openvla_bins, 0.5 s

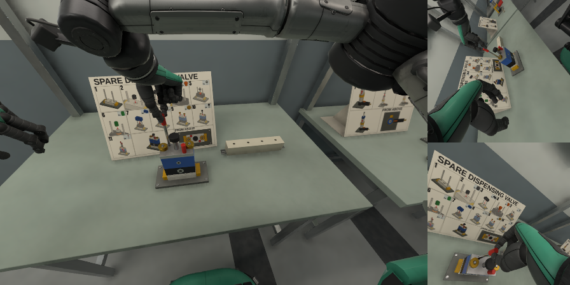R -129 -71 363, -2 71 70, 15 -69 71, 2, tips 16 34 124, 16 57 126, 7 45 64, -10 42 57, -22 41 52. L -401 15 297, -17 52 84, -87 32 -38, 39, tips 16 -20 124, 24 -74 126, 6 -74 125, -10 -40 66, -22 -39 59. Base. Head -8 35. Camera 453, 2 -72 -69

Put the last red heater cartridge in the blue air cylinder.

127 155 153 128 128 128 0 128 128 128 128 128 128 128 128 128 128 128 128 128 128 128 128 128 128 128 128 128 103 128 128 128 128 128 128 128 128 128 128 128 128 128 128 128 128 128 128 128 128
